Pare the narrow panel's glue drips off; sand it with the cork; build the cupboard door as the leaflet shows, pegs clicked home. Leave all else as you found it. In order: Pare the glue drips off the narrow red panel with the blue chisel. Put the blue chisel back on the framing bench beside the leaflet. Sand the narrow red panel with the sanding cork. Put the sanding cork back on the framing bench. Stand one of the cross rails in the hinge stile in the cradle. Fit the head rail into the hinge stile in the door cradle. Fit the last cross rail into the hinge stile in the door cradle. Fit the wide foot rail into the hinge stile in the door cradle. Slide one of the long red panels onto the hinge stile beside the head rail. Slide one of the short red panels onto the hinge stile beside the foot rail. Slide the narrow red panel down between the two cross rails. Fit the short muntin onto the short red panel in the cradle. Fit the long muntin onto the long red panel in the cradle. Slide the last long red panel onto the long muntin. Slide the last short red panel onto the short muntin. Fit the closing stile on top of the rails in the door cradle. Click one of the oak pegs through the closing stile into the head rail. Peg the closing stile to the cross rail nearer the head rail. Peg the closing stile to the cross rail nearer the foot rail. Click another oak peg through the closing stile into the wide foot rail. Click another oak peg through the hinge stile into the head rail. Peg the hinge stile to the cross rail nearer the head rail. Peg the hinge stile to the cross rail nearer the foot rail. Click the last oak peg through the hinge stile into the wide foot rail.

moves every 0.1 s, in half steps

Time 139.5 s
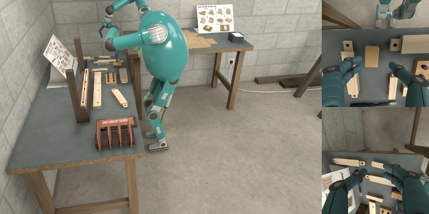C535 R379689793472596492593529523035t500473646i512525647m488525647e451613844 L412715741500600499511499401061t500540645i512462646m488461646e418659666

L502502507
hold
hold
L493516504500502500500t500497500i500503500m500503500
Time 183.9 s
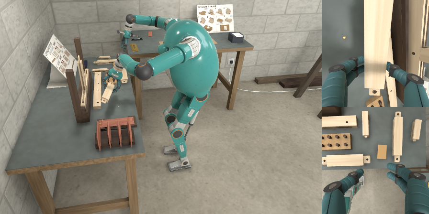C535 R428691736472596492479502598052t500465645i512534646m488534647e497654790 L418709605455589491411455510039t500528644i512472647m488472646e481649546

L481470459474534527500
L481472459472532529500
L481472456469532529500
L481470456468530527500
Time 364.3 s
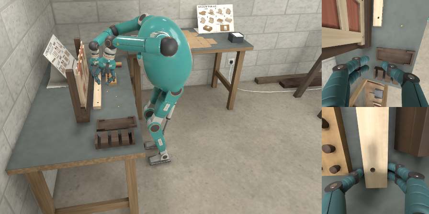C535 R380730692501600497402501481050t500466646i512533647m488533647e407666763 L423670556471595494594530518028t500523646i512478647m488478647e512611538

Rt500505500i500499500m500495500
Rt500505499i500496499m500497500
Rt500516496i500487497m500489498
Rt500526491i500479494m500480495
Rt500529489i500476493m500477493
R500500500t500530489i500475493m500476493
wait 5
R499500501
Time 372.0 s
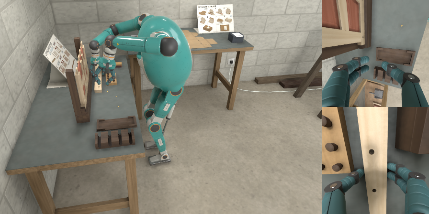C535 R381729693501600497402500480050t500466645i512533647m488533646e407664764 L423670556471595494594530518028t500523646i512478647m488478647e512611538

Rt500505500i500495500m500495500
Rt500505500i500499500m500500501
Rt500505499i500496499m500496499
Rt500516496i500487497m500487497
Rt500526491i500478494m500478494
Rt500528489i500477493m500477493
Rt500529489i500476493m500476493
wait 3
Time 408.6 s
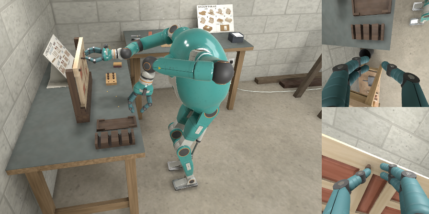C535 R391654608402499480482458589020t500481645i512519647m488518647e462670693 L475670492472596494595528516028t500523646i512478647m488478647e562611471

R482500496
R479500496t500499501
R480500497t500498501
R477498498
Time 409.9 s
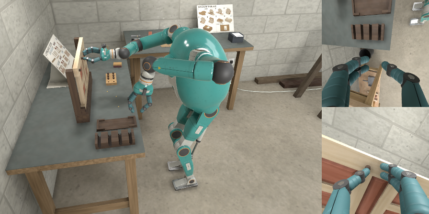C535 R390654608402499479482458589024t500477647i512519647m488518647e461669692 L475670492472596494595528516028t500523646i512478647m488478647e562611471

R549522530500502483500t500501499e515504531
R540540550499502469500t500504498e518496545
R524554565499504458500e521486553
R517562569499504449500t500503499e522480555
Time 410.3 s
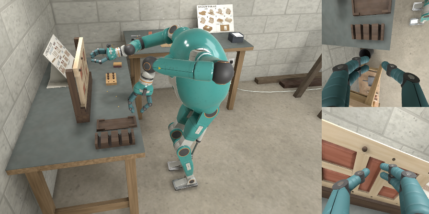C535 R398663619404520481474463589022t500479646i512519647m488518647e465669702 L475670492472596494595528516028t500523646i512478647m488478647e562611471

R518564570498504448500e523478553
R518566570498506448500e523478551
R518564570498508448500e523476545
R518562570498510448500
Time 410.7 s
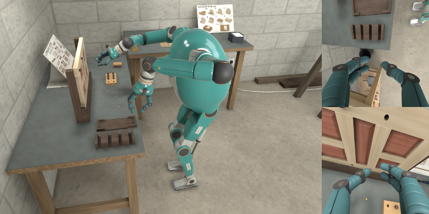C535 R402678634419556483466477591021t500480646i512519647m488518647e471664713 L475670492472596494595528516028t500523646i512478647m488478647e562611471

R517566572501510448500
R517566572501510448500
R515564570502512449500
R517566569503512448500
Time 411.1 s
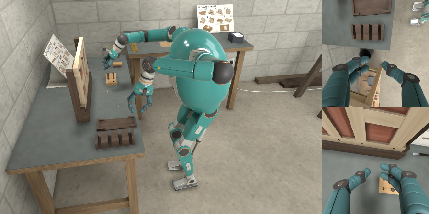C535 R406693650445583489466490594021t500480646i512519647m488518647e475661720 L475670492472596494595528516028t500523646i512478647m488478647e562611471

R517566569505512449500
R515564568505514452500
R514562566505514452500e494498494
R514556558505512457500e490500490
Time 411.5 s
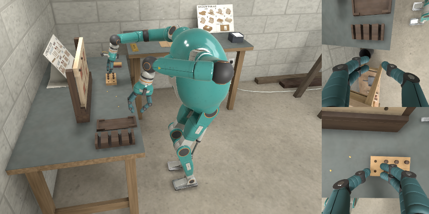C535 R411708665479598495473499596021t500480646i512519647m488518647e476660720 L475670492472596494595528516028t500523646i512478647m488478647e562611471

R512546548508510466500
R508534535507508476500
R503520523504504484500
R503510511503502491500
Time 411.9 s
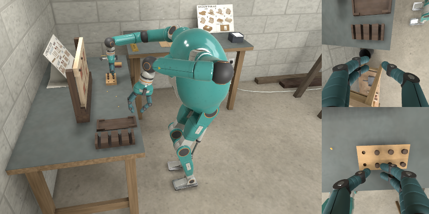C535 R413716673499600500479500598021t500480646i512519647m488518647e474661718 L475670492472596494595528516028t500523646i512478647m488478647e562611471

hold
R500500500
hold
R500502500
R500512500497502500500
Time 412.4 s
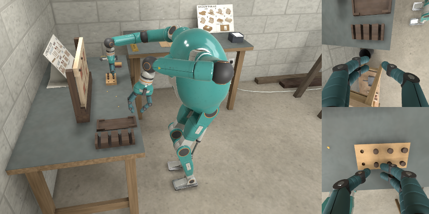C535 R413717674500600500479500598021t500480646i512519647m488518647e474661717 L475670492472596494595528516028t500523646i512478647m488478647e562611471

R500526500496502501500
R500534500496500501500
R500534500
R500530500
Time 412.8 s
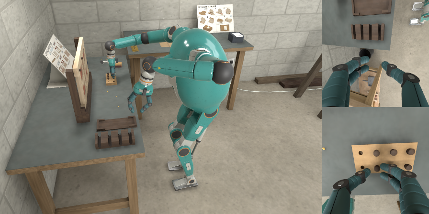C535 R413723674500600497480502598021t500480646i512519647m488518647e475664717 L475670492472596494595528516028t500523646i512478647m488478647e562611471

R500524500
R501514501
hold
R500502500
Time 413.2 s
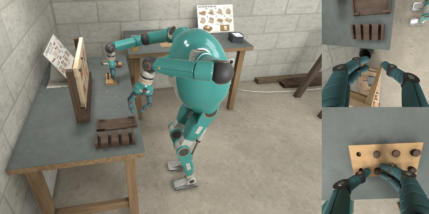C535 R413727674500600498480502598021t500480646i512518647m488518647e475666717 L475670492472596494595528516028t500523646i512478647m488478647e562611471

hold
Rt500505500i500495500m500495500
Rm500494500
Rt500505500i500494500m500494500
Rt500506500i500494500m500494500
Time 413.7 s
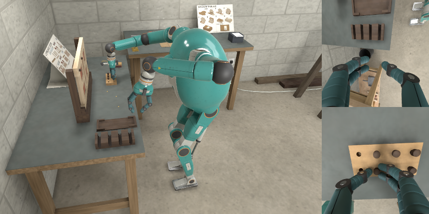C535 R413727674500600498480502598011t500485646i512513647m488513647e475666717 L475670492472596494595528516028t500523646i512478647m488478647e562611471

Ri500494500m500494500
Rt500506500i500494500m500494500
Rt500503499i500498499m500497499
Rt500506497i500496498m500495497
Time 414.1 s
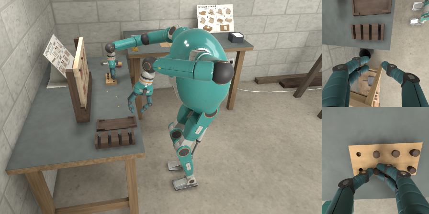C535 R413726674499600498480502598006t500488647i512511648m488511648e475666717 L475670492472596494595528516028t500523646i512478647m488478647e562611471

Rt500509495i500494496m500493496
hold
Rt500509496i500493497m500492497
Rt500508497
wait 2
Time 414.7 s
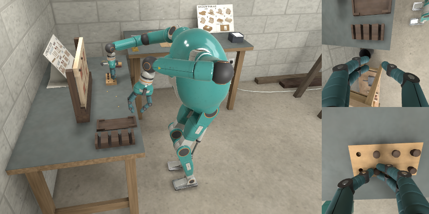C535 R413727674500600498480502598004t500489645i512510646m488510647e475666717 L475670492472596494595528516028t500523646i512478647m488478647e562611471

hold
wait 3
R500498500
R500484500503500500500
R499466499506500500500
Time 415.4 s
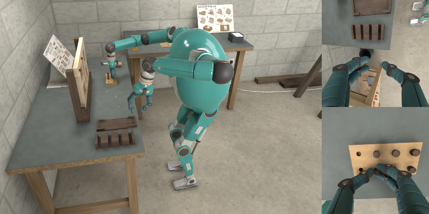C535 R413725674500600498480502598004t500489645i512510646m488510647e475665717 L475670492472596494595528516028t500523646i512478647m488478647e562611471

R497444494501500504500
R496430487497502511500
R487430476495504526500
R482436464491506538500
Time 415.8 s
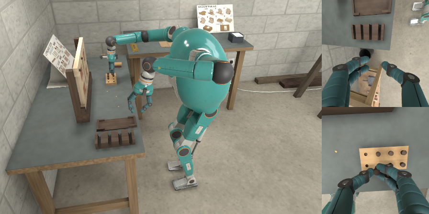C535 R411711671489599498481500598004t500489645i512510646m488510647e475660719 L475670492472596494595528516028t500523646i512478647m488478647e562611471

R480440458489506545500
R478436454487508548500e517488520
R478436454485508550500
R477436452485506550500
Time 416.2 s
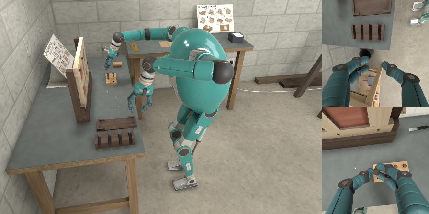C535 R407698662459591491486503599004t500489645i512510646m488510647e479658724 L475670492472596494595528516028t500523646i512478647m488478647e562611471

R475438454484506548500
R475438454484506548500
R477440452484504548500
R477438449484504548500e498548479
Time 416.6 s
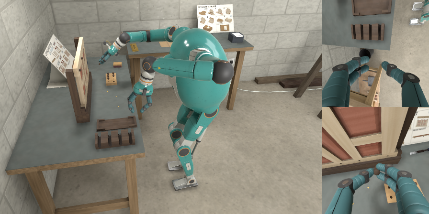C535 R400682650425564484489511599004t500489645i512510646m488510647e480663723 L475670492472596494595528516028t500523646i512478647m488478647e562611471

R477436449482504550500e501580459
R477440449481502548500e507604438
R474440452482502547500e512604425
R475442454482502547500e513592421
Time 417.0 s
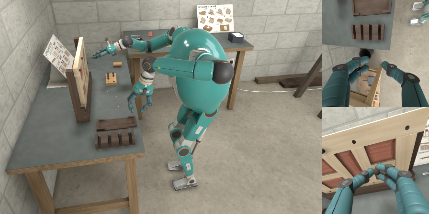C535 R394667640407531480486521597004t500489645i512510646m488510647e480682710 L475670492472596494595528516028t500523646i512478647m488478647e562611471

R478450459485502541500e513572429
R481460465488500536500e513562432
R485470475492500526500e512542447
R493482485495500517500e507522470
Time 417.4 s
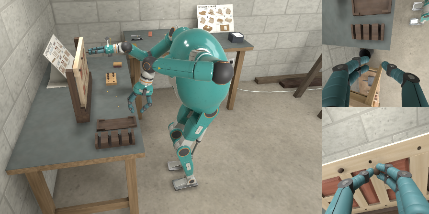C535 R390657633402504479481526595004t500489645i512510646m488510647e483695696 L475671492472596494595528516028t500523646i512478647m488478647e562611471

R496490493
R499502496499500501500
hold
R500500500
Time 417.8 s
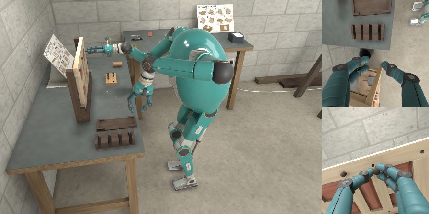C535 R389655632402500479480526594004t500489645i512510646m488510647e483696695 L475670492472596494595528516028t500523646i512478647m488478647e562611471

R499500499
R494496489
R490492479
R487496485
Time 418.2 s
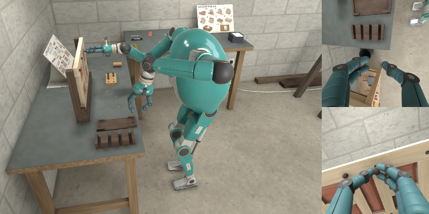C535 R388654629402500479480526594004t500489645i512510646m488510647e481696692 L475670492472596494595528516028t500523646i512478647m488478647e562611471

R489502492
R490506496
R489504497
R491502497i500494499m500492497
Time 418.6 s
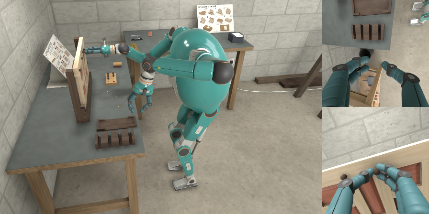C535 R385655628402500479480526594004t500489645i512510646m488510647e480696690 L475670492472596494595528516028t500523646i512478647m488478647e562611471

R496502499
R494500500
R492500500
R493498499
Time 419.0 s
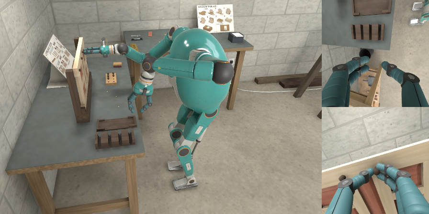C535 R384655628402500479480526594004t500489645i512510647m488510647e479696690 L475670492472596494595528516028t500523646i512478647m488478647e562611471

hold
hold
hold
R497500497t500506498i500495498m500494498
R496500499t500502499i500498499m500498499
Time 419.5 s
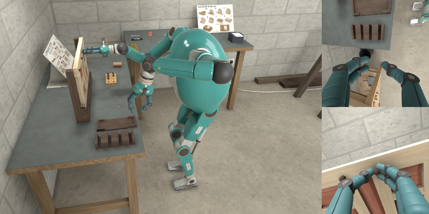C535 R384655628402500479480526594004t500489645i512510647m488510647e479695690 L475670492472596494595528516028t500523646i512478647m488478647e562611471

R496500499t500499500i500501500m500501500
R497500500t500498500i500502500m500502500
R503500500t500497500i500504500m500503500
R511500503t500496500i500505500m500504500e506500511
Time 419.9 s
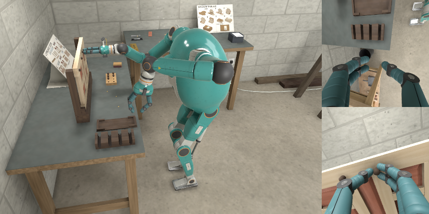C535 R384655628402500479480526594008t500487645i512512647m488512647e479696690 L475670492472596494595528516028t500523646i512478647m488478647e562611471

R521500504t500494500i500508500m500508500e509502514
R524502507
R514506514i500503500m500504500
R503506523m500501500
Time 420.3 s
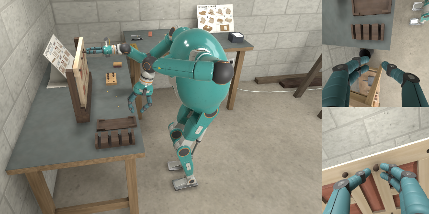C535 R388656630402500479480526594021t500481646i512519647m488519647e482696692 L475670492472596494595528516028t500523646i512478647m488478647e562611471

R499506524
R496506521
R490504513
R484500502
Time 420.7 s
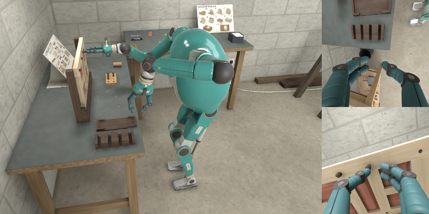C535 R387657634402500479480526594021t500481645i512519647m488519647e484696696 L475670492472596494595528516028t500523646i512478647m488478647e562611471

R483500497
R480500497500500500500
R477500498e486490497
R479500496t500498501e486490497
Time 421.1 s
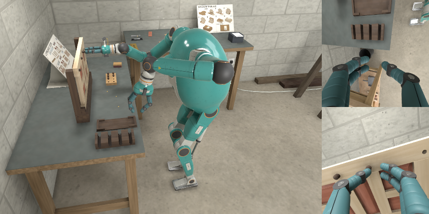C535 R384657633402500478479526594020t500482644i512519647m488519647e482695695 L475670492472596494595528516028t500523646i512478647m488478647e562611471

R477500498
R475500498t500496502
R479500499
Rt500495503
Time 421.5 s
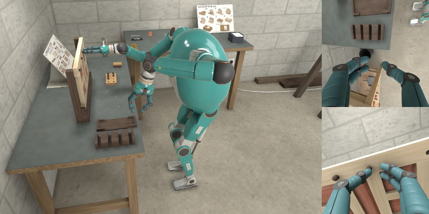C535 R383657633403500478478526594018t500483644i512519647m488519647e481695695 L476670492472596494594529516028t500523646i512478647m488478647e562612471

Rt500494503
Rt500493504
R484500502
R499500504t500492504
R514500508
